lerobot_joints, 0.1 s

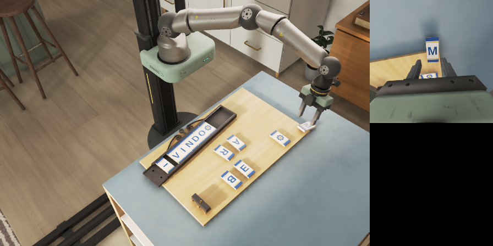R joints -28 69 -46 46 28 77 96, 733 88 65, 0 -27 -96, 99 -10 3, 52. Torso joints 511. Base. Camera 1140 -812 1091, -53 40 -75, 66 74 -7
{"j1.pos": -28.0, "j2.pos": 69.3, "j3.pos": -46.2, "j4.pos": 45.7, "j5.pos": 27.7, "j6.pos": 77.0, "j7.pos": 95.7, "grip.pos": 47, "t1.pos": 510.9, "forward.pos": 0.0, "left.pos": 0.0, "turn_left.pos": 0.0}

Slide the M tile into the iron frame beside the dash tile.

{"j1.pos": -27.5, "j2.pos": 71.5, "j3.pos": -46.0, "j4.pos": 42.2, "j5.pos": 28.3, "j6.pos": 77.7, "j7.pos": 99.5, "grip.pos": 47, "t1.pos": 510.9, "forward.pos": 0.0, "left.pos": -0.2, "turn_left.pos": 0.0}
